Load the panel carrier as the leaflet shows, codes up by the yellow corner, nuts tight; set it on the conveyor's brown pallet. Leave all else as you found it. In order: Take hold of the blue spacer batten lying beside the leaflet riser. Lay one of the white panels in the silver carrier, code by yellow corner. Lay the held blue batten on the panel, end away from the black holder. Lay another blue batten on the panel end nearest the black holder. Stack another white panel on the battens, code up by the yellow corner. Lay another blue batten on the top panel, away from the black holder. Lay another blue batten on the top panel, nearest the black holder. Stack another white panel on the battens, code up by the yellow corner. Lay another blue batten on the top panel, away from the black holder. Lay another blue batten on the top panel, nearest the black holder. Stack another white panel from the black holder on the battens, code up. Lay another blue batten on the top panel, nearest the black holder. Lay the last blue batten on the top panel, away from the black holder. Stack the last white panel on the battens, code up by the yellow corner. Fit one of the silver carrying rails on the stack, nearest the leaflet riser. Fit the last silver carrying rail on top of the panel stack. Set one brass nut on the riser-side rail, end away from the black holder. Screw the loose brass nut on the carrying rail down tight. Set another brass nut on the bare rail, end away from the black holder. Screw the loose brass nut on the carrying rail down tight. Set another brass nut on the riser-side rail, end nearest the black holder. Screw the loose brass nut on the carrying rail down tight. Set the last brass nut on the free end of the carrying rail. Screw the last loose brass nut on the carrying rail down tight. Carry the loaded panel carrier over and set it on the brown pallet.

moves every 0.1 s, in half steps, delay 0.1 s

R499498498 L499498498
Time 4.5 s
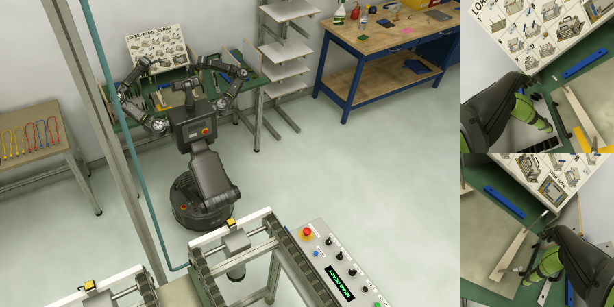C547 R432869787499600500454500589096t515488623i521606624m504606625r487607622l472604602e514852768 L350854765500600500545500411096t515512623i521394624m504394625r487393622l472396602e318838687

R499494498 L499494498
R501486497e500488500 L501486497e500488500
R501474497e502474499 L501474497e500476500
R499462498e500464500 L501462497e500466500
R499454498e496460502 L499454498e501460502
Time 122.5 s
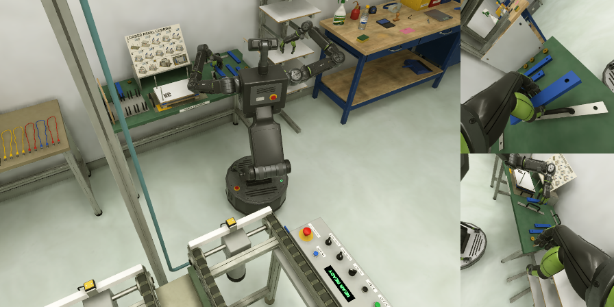C547 R596822794500600500403500524050t515514624i521579625m504580625r487580621l472582610e671810749 L468867813500600500411500455025t515473624i521433625m504433625r488433622l473436609e432853740

L423450445500508500500t500478492m500508497r500504499
L423452445500510500500
L420454447500508500500t500477492i499513496e465466462
L417458450498506501500t501474491i499514495m500509497r500505499e463454457
L413462456t501472490i499515495e464446454
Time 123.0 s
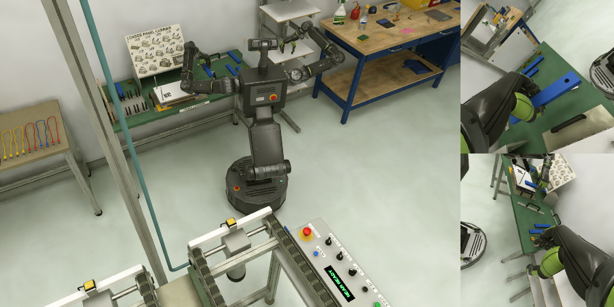C547 R596822794500600500403500524050t515514624i521579625m504580625r487580621l472582610e671810750 L446855799500600500408500462024t515473624i521433625m504433625r487434622l473436609e422845729

L410466459i500516495e471452462
L410470461500500500500e480464467
L416476463i500515496r501505498e483464470
L437498472e487476475
L460514482t501474491i500514496
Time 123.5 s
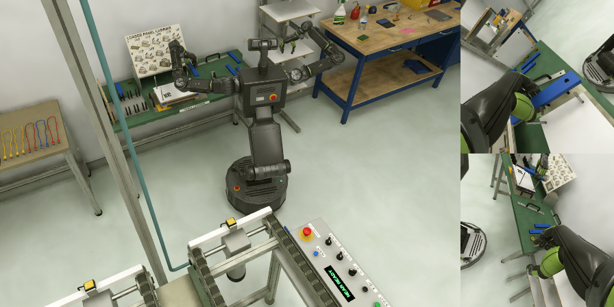C547 R596822794500600500403500524050t515514624i521579625m504580625r487580621l472582610e671810750 L424850790500600500407500462024t515473624i521433625m504434625r488434622l473436609e416834720

L484514492t501475491i500513496m500508497r500504499
L497502497t501476492r500503499
Lt500477492i499512496m500507497
hold
Lt500477493
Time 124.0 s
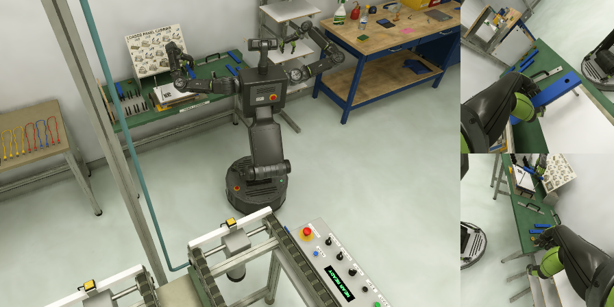C547 R596822794500600500403500524050t515514624i521579625m504580625r487580621l472582610e671810750 L421852789500600500407500462024t515473624i521433625m503434625r488434621l473436609e416835719

L501498497t501476492
L503498497t501475491i500513496
L506498498
hold
Lt501473490i499514495m501508497
hold
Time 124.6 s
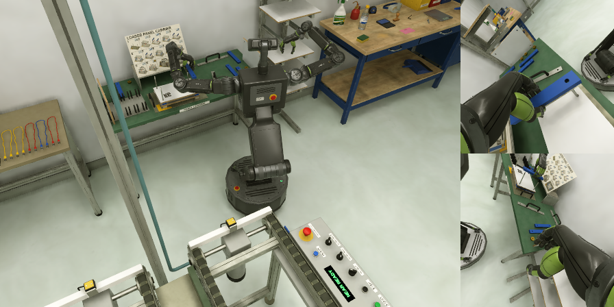C547 R596822794500600500403500524050t515514624i521579625m504580625r487580621l472582610e671810750 L422852789500600500407500462024t515473624i521433625m503433625r488434621l473436609e416835719

hold
L500502500499500498500t501472490i500516496m500509497r500504499
L501504502498500496500t501471489i500516495
L503506501
L503506501500500496500t501472490i500515495m501509497
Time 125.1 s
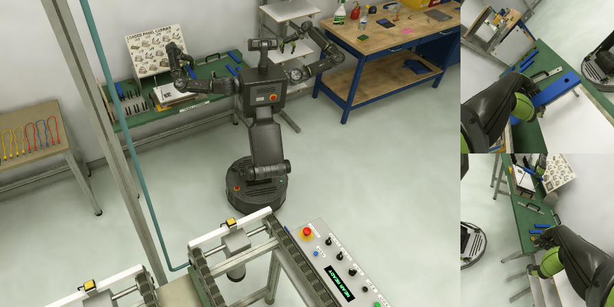C547 R596822794500600500403500524050t515514624i521579625m504580625r487580621l472582610e671810750 L422853789502600499407501462024t515473624i521433625m503433625r487434621l473436609e416835719

L503508501t501473491
L502508499t501474491i500514496m501508497
L501508497t501475491i499513496
L501506497
L501504497t501476492i499512496
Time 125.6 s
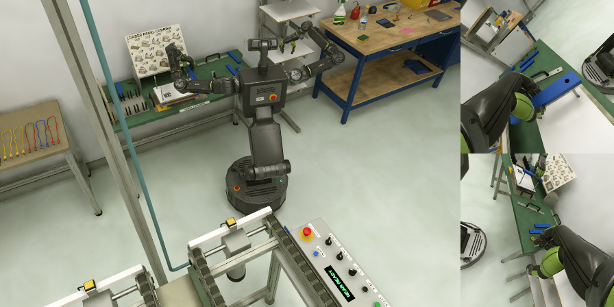C547 R596822794500600500403500524050t515514624i521579625m504580625r487580621l472582610e671810750 L422856790503600499408503462024t515473624i521433625m504433625r487434622l473436609e416836719

hold
hold
Lt501475491i500513496
hold
L499500498504502498500t501474491i500514496
L498504496507502497500
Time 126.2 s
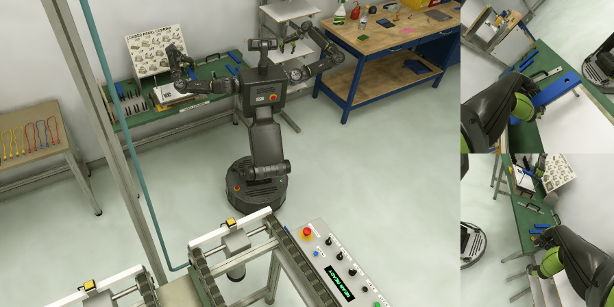C547 R596822794500600500403500524050t515514624i521579625m504580625r487580621l472582610e671810750 L422857790504600500407504463024t515473624i521433625m504433625r487434621l473436609e416837718

L498510494
L498518496
L499524498
L498524496
L498512496
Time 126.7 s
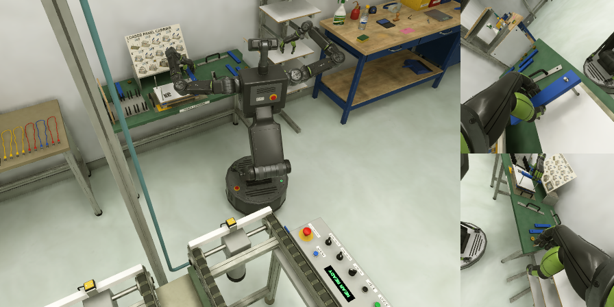C547 R596822794500600500403500524050t515514624i521579625m504580625r487580621l472582610e671810750 L422862789505600502407505463024t515472624i522433625m504433625r487434622l473436609e415839716

hold
hold
L502512499500500504500
L503528501498500510500
L502536499
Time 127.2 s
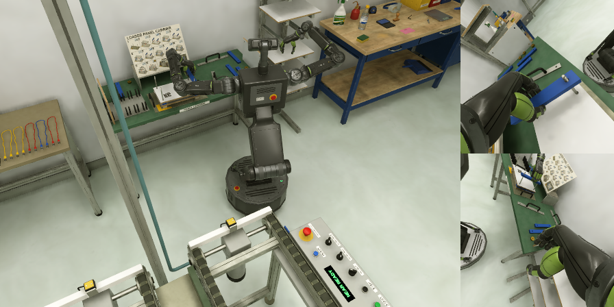C547 R596822794500600500403500523050t515514624i521579625m504580625r487580621l472582610e671810750 L422865790501600502407502463024t515472624i522433625m504433625r487434622l473436609e416839715

L502540499
L501544497
L501546497
L501542497
L500538500
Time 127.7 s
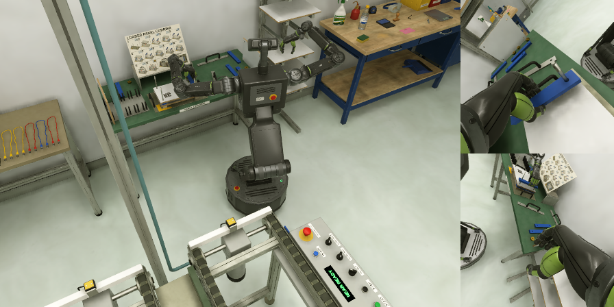C547 R596822794500600500403500523050t515514624i521579625m504580625r487580621l472582610e671810750 L422878789501600501407501463024t515472624i522433625m504433625r487434622l473436609e416843713

L500530500
L501524497
L501512497
hold
hold
hold
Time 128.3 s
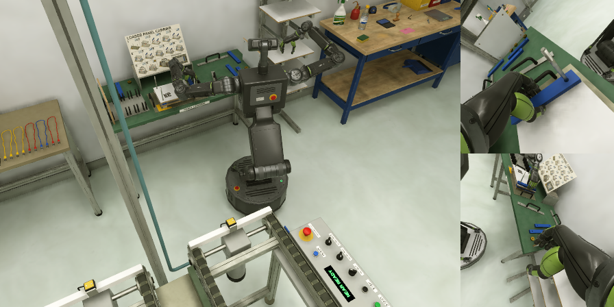C547 R596822794500600500403500524050t515514624i521579625m504580625r487580621l472582610e671810750 L422883790501600501407501463026t515473624i522433625m504433625r487434621l473436609e416845713

Lt500487496i500507498m500505498r500502499
Lt499500500i500501500m500501500r500501500
Lt500502500i500498500m500498500r500498500l500498500
Lt500504500i500496500m500496500r500495500l500495500
Lt500510500i500489500m500489500r500493500l500487500
Lt500514500i500486500m500488500r500488500l500485500
Lt500514500i499488500m500492500r500491500
Lt500511500i499497500l500494500
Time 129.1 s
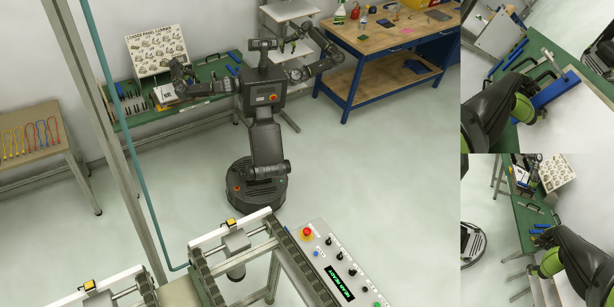C547 R596822794500600500403500524050t515514624i521579625m504580625r487580621l472582610e671810750 L422883790501600501407501463051t515485624i521418625m504420625r487422622l472420609e416845713

Lt499507500i500502500
Li500503500
L499488498
L499466498t500501501
L513452505t500496501
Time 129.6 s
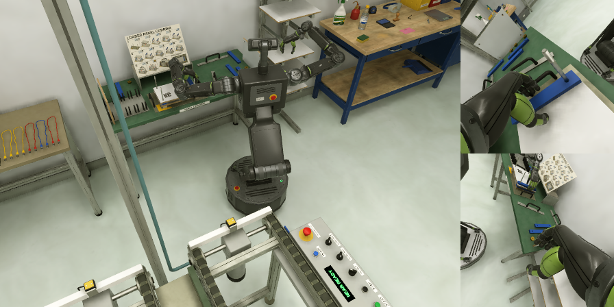C547 R596822794500600500403500524050t515514624i521579625m504580625r487580621l472582610e671810750 L422880790501600501407501463057t515492624i521420625m504420625r487420622l472418610e416844713

L537454517t500494500e501488517
L561466533t500495500
L579480545
L589488552500498500500
L591488553
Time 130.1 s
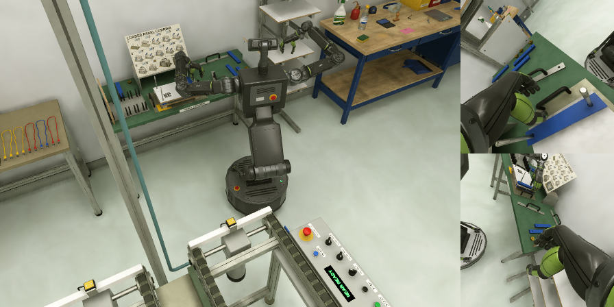C547 R596822794500600500403500524050t515514624i521579625m504580625r487580621l472582610e671810750 L439873800500600501407501462051t515486624i521420625m504420625r487420622l472418610e419845722

L591486553
L591486553500498500500
L591486553
L589488552
L590494551e540498559
